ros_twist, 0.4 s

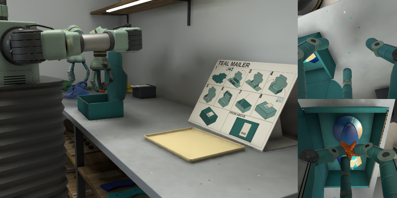R 454 23 128, -1 -1 -100, -67 74 0, 15, tips 0 -13 144, 17 11 146, -13 3 143. L 484 299 149, 0 0 -100, 6 100 0, 71, tips 0 44 147, 38 -22 147, -37 -22 147. Base. Camera -320 -1166 330, 66 73 -18, 74 -67 0

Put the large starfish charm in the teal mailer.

right_twist: {linear: {x: 0.030, y: 0.098, z: -0.145}, angular: {x: 0.00, y: 0.00, z: 0.00}}
right_gripper: {position: 0.000}
right_thumb: {thumb_x: 0.000, thumb_y: 0.000, thumb_z: 0.000}
right_index: {index_x: 0.001, index_y: -0.003, index_z: -0.001}
right_middle: {middle_x: 0.000, middle_y: 0.000, middle_z: 0.000}
left_twist: {linear: {x: 0.000, y: 0.001, z: 0.000}, angular: {x: 0.00, y: 0.00, z: 0.00}}
left_gripper: {position: 0.071}
left_thumb: {thumb_x: 0.000, thumb_y: 0.000, thumb_z: 0.000}
left_index: {index_x: 0.000, index_y: 0.000, index_z: 0.000}
left_middle: {middle_x: 0.000, middle_y: 0.000, middle_z: 0.000}
cmd_vel: {linear: {x: 0.000, y: 0.000}, angular: {z: 0.000}}
